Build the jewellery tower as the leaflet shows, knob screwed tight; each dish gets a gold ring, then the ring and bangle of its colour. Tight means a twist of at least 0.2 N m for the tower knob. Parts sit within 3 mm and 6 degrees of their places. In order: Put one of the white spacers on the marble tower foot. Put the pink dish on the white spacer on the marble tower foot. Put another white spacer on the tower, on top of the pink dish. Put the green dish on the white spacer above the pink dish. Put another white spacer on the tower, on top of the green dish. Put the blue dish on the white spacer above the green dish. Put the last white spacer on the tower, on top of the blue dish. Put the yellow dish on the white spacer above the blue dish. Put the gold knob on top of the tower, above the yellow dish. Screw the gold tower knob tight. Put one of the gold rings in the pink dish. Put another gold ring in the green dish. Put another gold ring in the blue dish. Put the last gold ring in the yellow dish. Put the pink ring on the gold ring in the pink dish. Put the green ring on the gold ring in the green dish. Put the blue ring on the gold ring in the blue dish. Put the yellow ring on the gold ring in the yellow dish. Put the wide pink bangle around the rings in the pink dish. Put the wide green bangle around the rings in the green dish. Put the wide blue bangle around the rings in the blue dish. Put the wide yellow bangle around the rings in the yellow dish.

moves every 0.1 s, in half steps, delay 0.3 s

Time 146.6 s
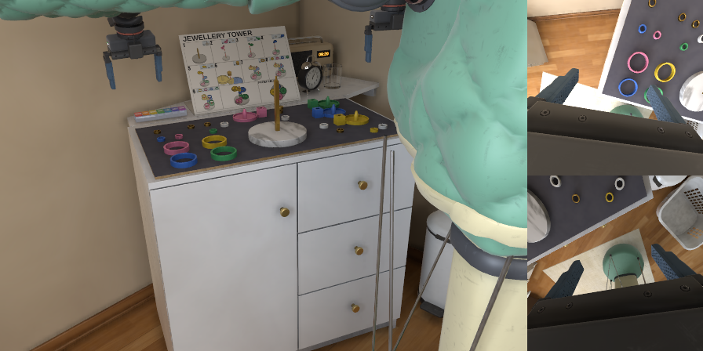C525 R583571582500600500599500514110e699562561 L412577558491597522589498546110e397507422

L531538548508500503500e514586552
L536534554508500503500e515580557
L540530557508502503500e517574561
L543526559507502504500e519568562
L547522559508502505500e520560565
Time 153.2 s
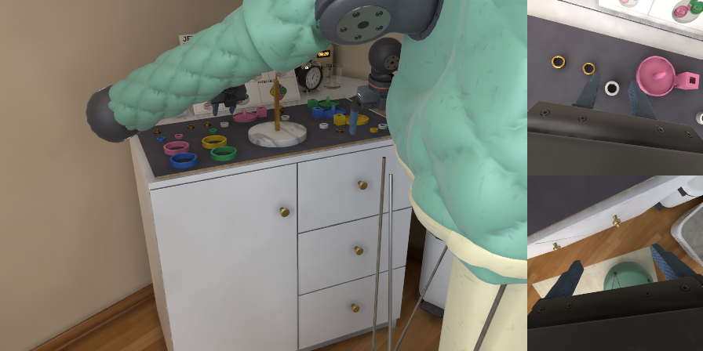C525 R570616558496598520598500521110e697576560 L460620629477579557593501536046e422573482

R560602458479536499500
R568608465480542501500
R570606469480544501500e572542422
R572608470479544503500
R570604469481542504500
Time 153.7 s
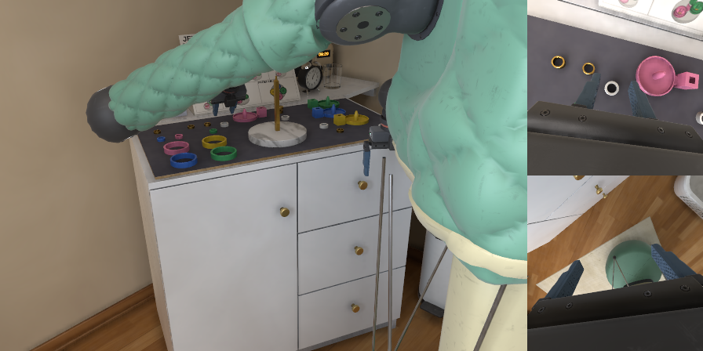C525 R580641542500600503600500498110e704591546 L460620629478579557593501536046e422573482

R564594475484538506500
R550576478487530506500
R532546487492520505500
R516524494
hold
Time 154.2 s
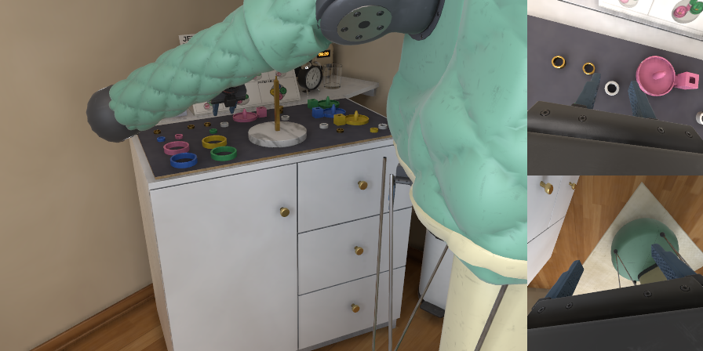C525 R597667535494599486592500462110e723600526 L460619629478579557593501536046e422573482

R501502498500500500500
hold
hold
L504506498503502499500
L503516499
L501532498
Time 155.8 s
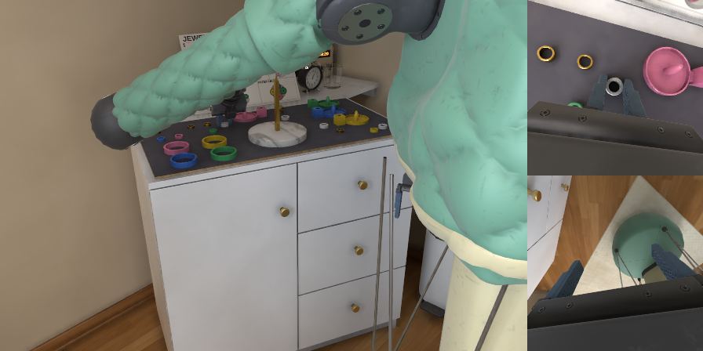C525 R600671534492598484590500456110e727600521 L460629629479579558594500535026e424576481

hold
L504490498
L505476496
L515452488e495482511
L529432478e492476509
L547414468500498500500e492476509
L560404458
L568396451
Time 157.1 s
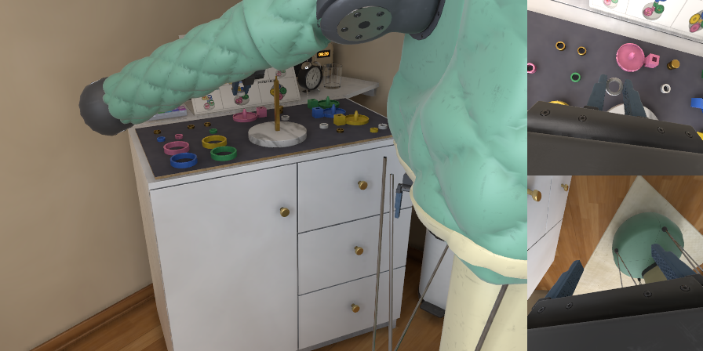C525 R600671534492598484590500456110e727600521 L478597617478579557593500536026e419568481

L585448443499502502500
L578476450
L559496464500502500500
L540508478
L518508490
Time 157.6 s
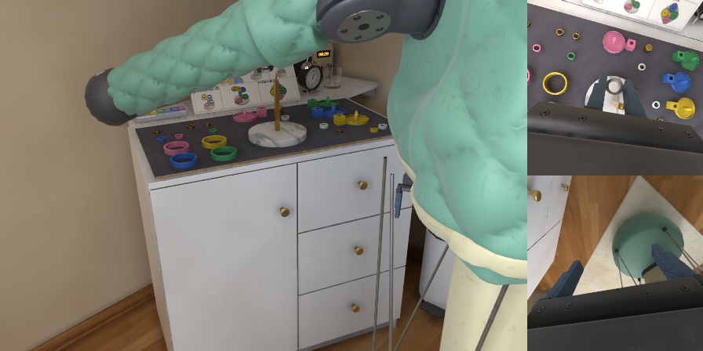C525 R600671534492598484590500456110e727600521 L498579603478579557593500536026e421565487

L508504495502500501500
L502500497
hold
L501500498
L501506498
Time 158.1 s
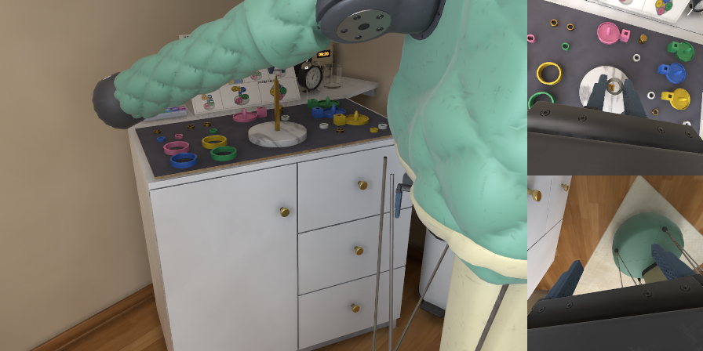C525 R600671534492598484590500456110e727600521 L505579599478579558593500536026e423568489

L499512497
L499520497
L499528497
L501538498
L501548498
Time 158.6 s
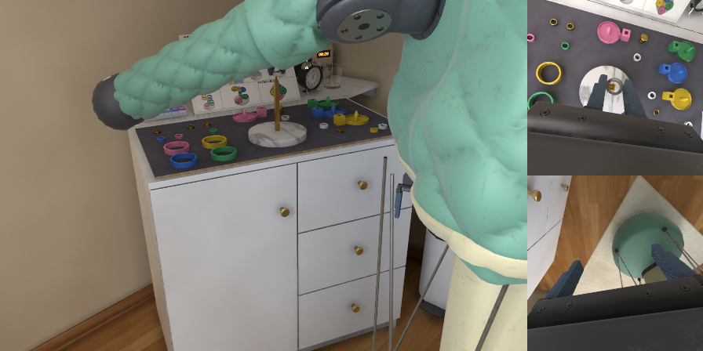C525 R600671534492598484590500456110e727600521 L504581599478579558593500536026e423568489

L502562497e505518492
L502574497e505520489
L501578498e508524488
L501582498e510528488
L504584498e510528488
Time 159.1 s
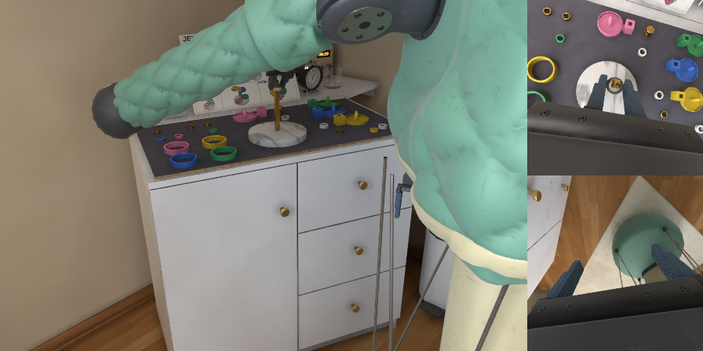C525 R600671534492598484590500456110e727600521 L504593599478579558593500536026e423572486

L502582497
L503574499
L501570498
L503550499
L502528497500500500514
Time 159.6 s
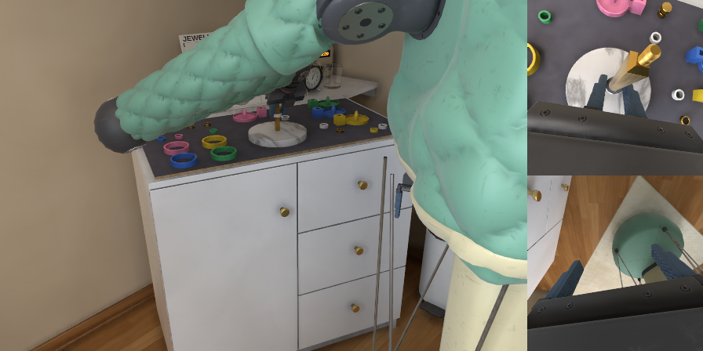C525 R600671534492598484590500456110e727600521 L504614599478579558593500536026e425578481

hold
L501502498
hold
hold
hold
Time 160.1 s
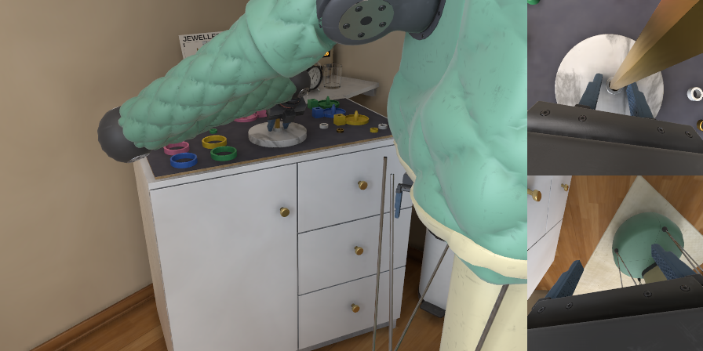C525 R600671534492598484590500456110e727600521 L504623599478579558593500536040e426583479

L504498491500502500500
L502496482500506500508
L493490474500518500500
L481482466500532500500e451448459
L461472465502552501500e428414434
L446470470503566499500
L445472489501572498500
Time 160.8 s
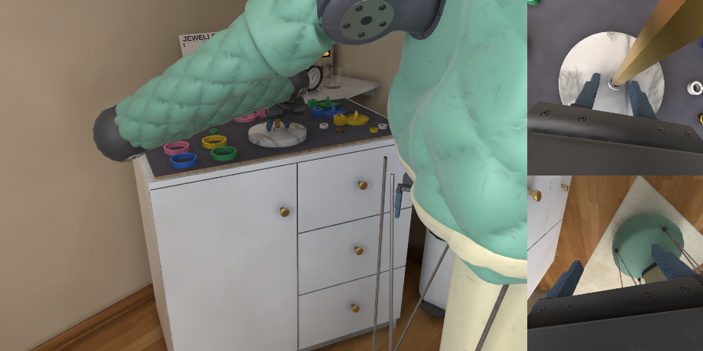C525 R600671534492598484590500456110e727600521 L504622596481579559595500530048e424581476

L457478508500572500500
L470484535500568500500
L484492558501562498500
L490496574501560498500
L496498581500560500500
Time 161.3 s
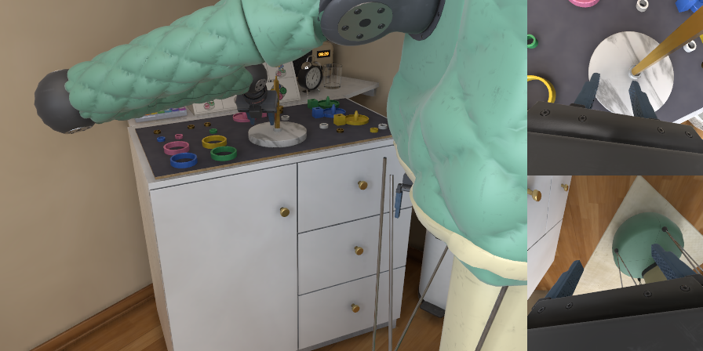C525 R600671534492599485590500456110e727600521 L492615592518578559595501470048e407555460

L498498584500558500500
L504500593500558500500
L506502604500556500500
L509500615502550501500
L510500621501536503500e586522636
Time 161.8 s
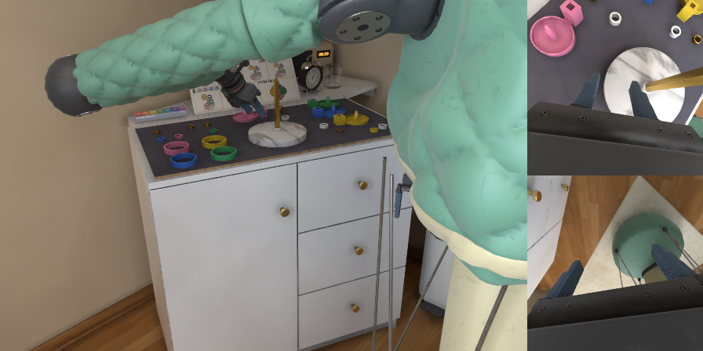C525 R600671534492598484590500456110e727600521 L489615610544578544571500429048e411555473

L513500616501524503500e587510630
L515500602501514503500e584504614
L512504577501508503500e571502589
L511502550
L505504525
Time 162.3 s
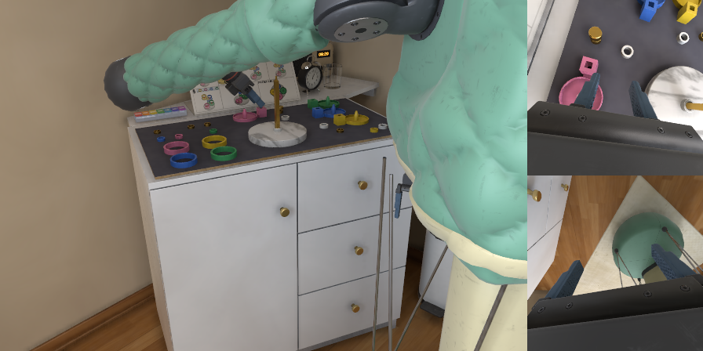C525 R600671534492598484590500456110e727600521 L491615640558578524539499408048e429562503

L502502508502500501500
L502502501
hold
hold
L501508498
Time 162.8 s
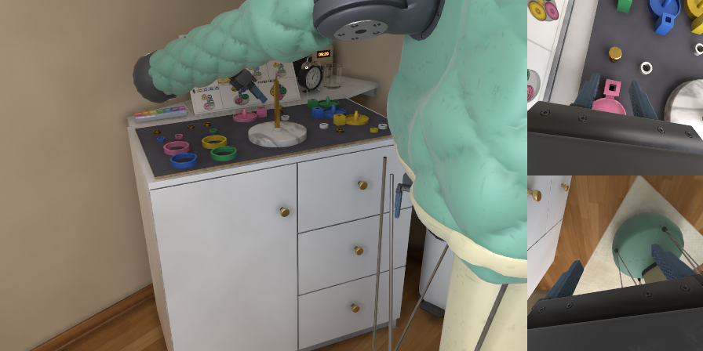C525 R600671534492598485590500456110e727600521 L493616652558578521535499406048e438562515

L501518498
L502534497
L502542497500498500500
L503540495
L502526497502498501474
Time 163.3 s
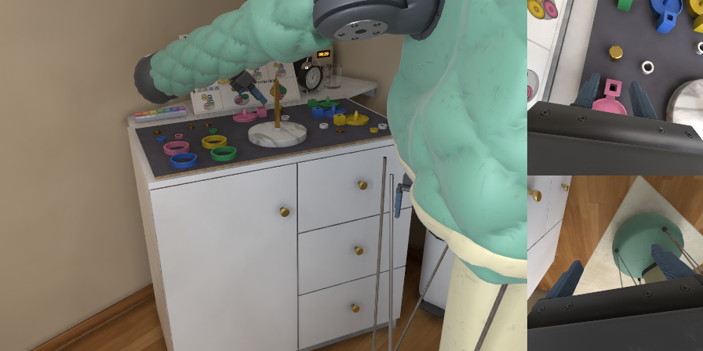C525 R600671534492598484590500456110e727600521 L493618652558579522535500406048e439564515

L504514498
hold
hold
L501500498
hold
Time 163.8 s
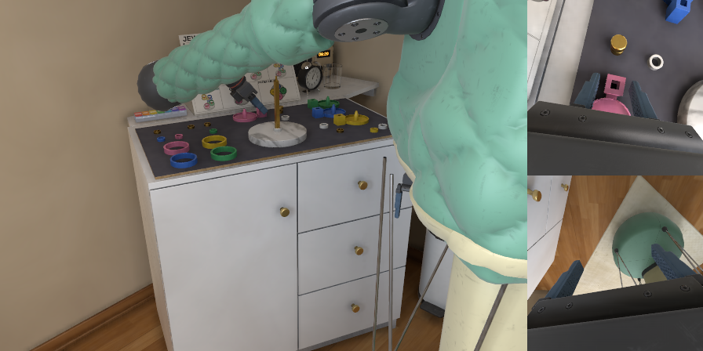C525 R600671534492598484590500456110e727600521 L493626652558578523536500407042e440567515

L501500498500500500492
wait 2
L501490498
L500476496499498502500
L503450488500492500500
L505428477500484500500e469470482
L505404463501470498500e448460462
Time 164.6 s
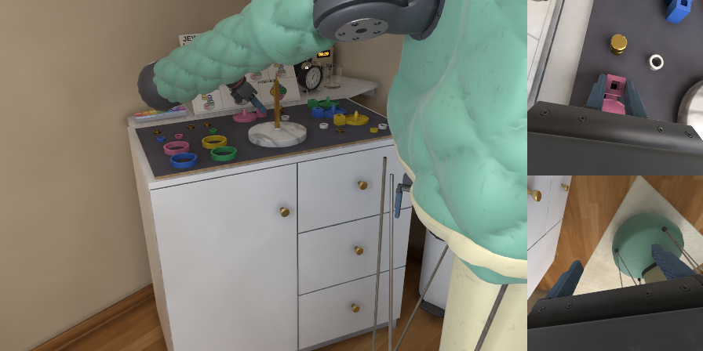C525 R600671534492598484590500456110e727600521 L493625652558578523536500407027e440567515

L507392452501460498500e442454450
L509390442500452500500e440452442
L511390436499444502500e444446447
L513400432497438501500e458466451
L515408433496436500500e480506461
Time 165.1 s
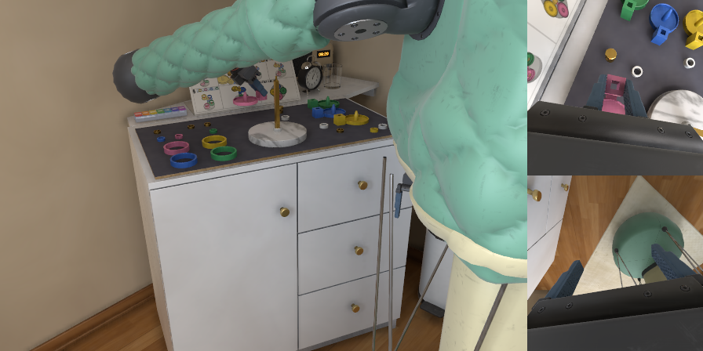C525 R600671534492598484590500456110e727600521 L494606645552578534554500416027e428558505

L514416430494434501500e499534476
R501502498 L513422428493430503500e503522492
L517434418496424502500
L524456408497420501500
L529490404500424500500
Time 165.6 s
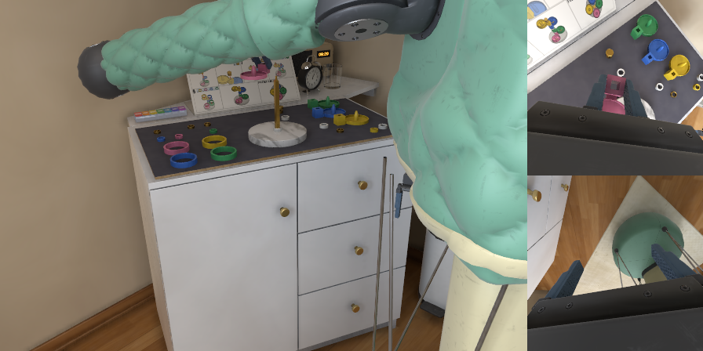C525 R600671534492598484590500456110e727600521 L496581628527580554590500455027e418553491

L531518408504430500500
L526532424504444500500
L519528448502464501500
L510518470499480502500
L506510487499492502500
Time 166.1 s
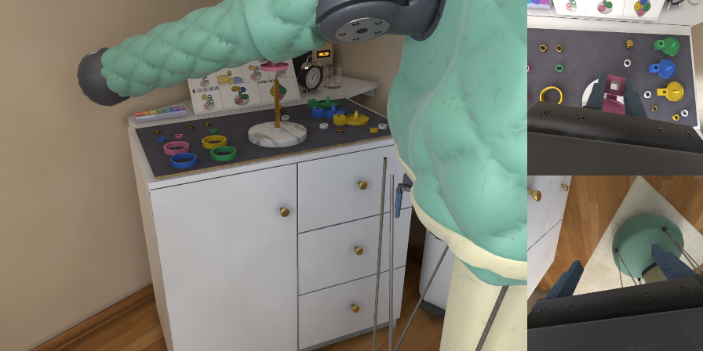C525 R600671534492598484590500456110e727600521 L502572606488580559598500520027e418556490

hold
hold
L501500498
L501502498
L501508498
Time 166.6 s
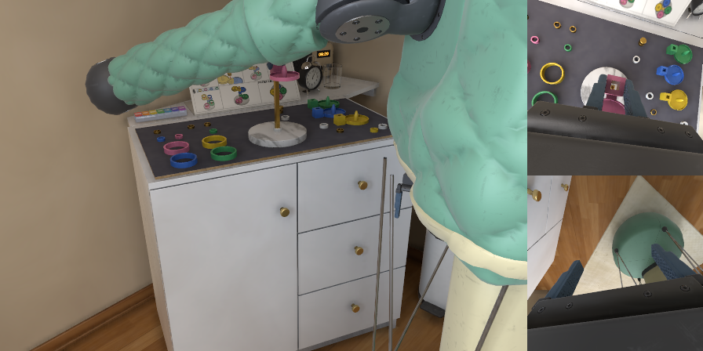C525 R600671534492598484590500456110e727601521 L504576599477579557593500537027e420561491

L501516498
L501524498e503504502
L504532498e503506499
L504538498
L502550497
L502564497
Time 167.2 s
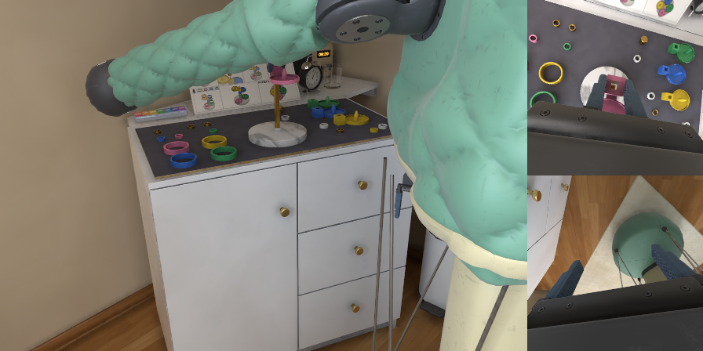C525 R600671534492598484590500456110e727601521 L504579599477579557593500537027e420561490

L502572497
L503578499
L501578498e509524494
L502580497e509524494
L502576497e510524495
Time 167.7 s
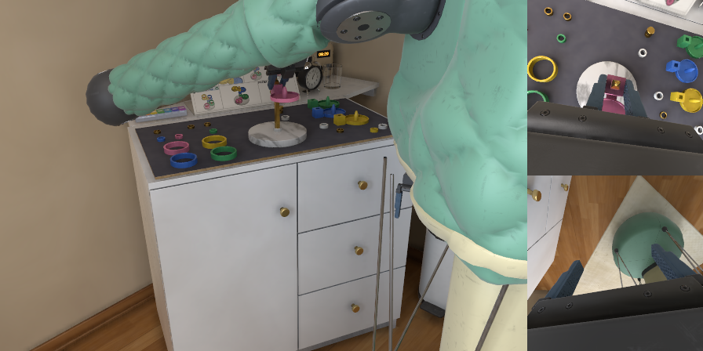C525 R600671534492598484590500456110e727600521 L504593599477579557593500537027e421566487

L503568499
L504554498
L502534497
L502516497
L501506498
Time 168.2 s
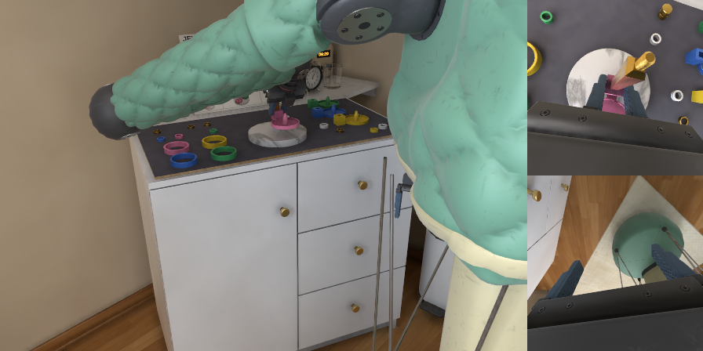C525 R600671534492598484590500456110e727600521 L504613599477579557593500537027e423573484

hold
hold
L501500498500500500514
hold
hold
hold
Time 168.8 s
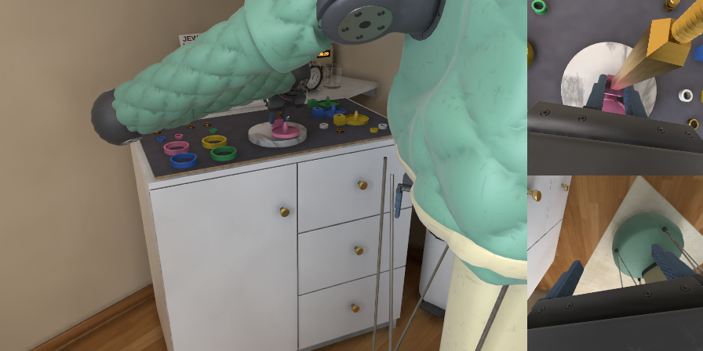C525 R600671534492598484590500456110e727600521 L504618599477579557593500537027e423575483

hold
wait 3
L504494491
L508488481
L518478471500498500500
L533470464498496499504
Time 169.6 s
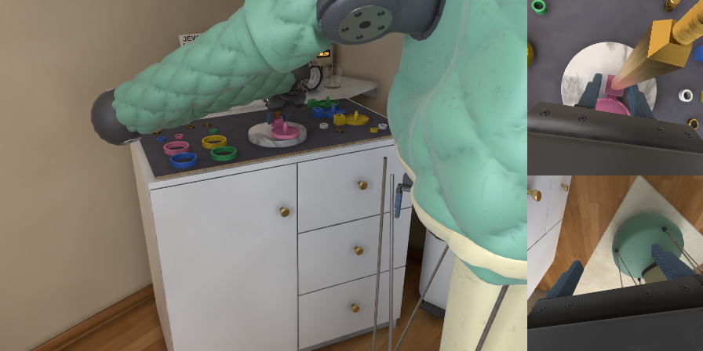C525 R600671534492598484590500456110e727600521 L504618599477579557593500537041e423575483

L556468472497500501500e520506535
L577474488496506500500e533512552
L592490519498520499500e542516560
L596504547500536500500e543516559
L592518571502550501500e539506558
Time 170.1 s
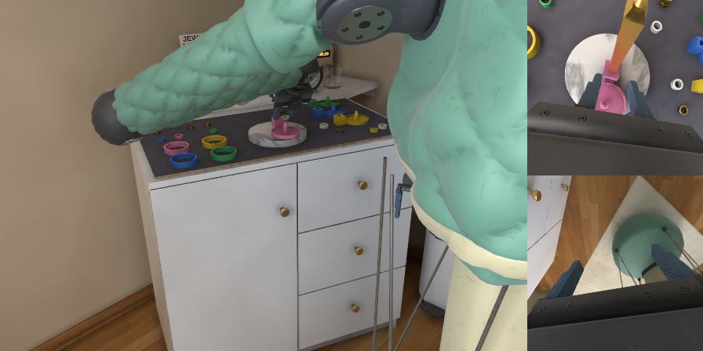C525 R600671534492598485590500456110e727600521 L510612592477580556593500538045e424575484

L587528583504556500500e536502554
L570532579504550500500
L560532570503542499500
L540524549501526498500
L521516530501514498500
